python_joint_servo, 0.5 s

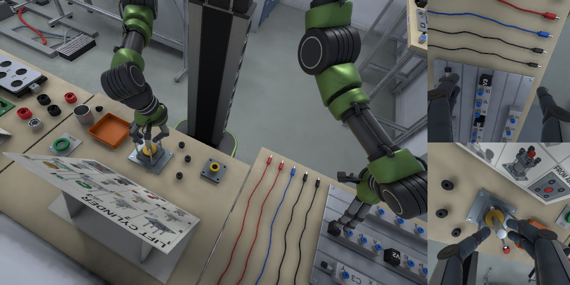R joints -24 9 84 28 -94 89, 470 -18 118, 9 -18 -98, 45 -87 20, 27, tips 0 -22 145, 12 21 146, -12 22 146. L joints 41 32 51 -27 -113 -45, 442 594 140, 0 0 -100, -100 0 0, 126, tips 0 75 145, 12 -74 147, -12 -74 147. Torso joints 845. Base. Camera 807 267 726, -56 -12 -82, -35 93 10
right.servo_j([-0.424, 0.152, 1.469, 0.494, -1.645, 1.545])
right.gripper.move(0.027)
right.move_thumb(0.000, -0.022, 0.145)
right.move_index(0.012, 0.021, 0.146)
right.move_middle(-0.012, 0.022, 0.146)
left.servo_j([0.712, 0.565, 0.893, -0.475, -1.980, -0.786])
left.gripper.move(0.126)
left.move_thumb(0.000, 0.075, 0.145)
left.move_index(0.012, -0.074, 0.147)
left.move_middle(-0.012, -0.074, 0.147)
torso.move(0.845)
base.move(0.000, 0.000, 0.000)

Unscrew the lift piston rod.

right.servo_j([-0.456, 0.090, 1.545, 0.159, -1.156, 2.802])
right.move_thumb(0.000, -0.023, 0.145)
right.move_middle(-0.012, 0.021, 0.146)
left.servo_j([0.713, 0.566, 0.890, -0.474, -1.978, -0.785])
